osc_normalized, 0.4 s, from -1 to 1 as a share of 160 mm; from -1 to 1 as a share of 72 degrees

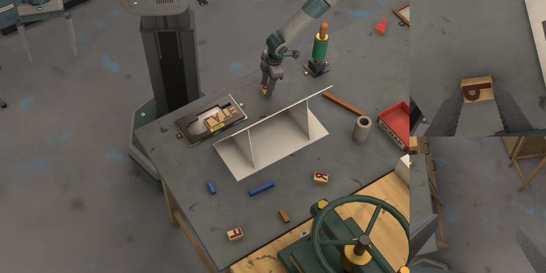R 489 -276 1400, 52 9 -85, 17 -98 0, 128. L 225 427 880, 3 -12 -99, 96 29 0, 49. Base. Camera 1621 287 2682, -54 -5 -84, -2 100 -5

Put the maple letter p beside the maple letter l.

[0.000, 0.000, 0.000, 0.000, 0.000, 0.000, -1.00, 0.047, -0.076, 0.277, 0.000, 0.000, -0.049, 0.39, 0.000, 0.000, 0.000]
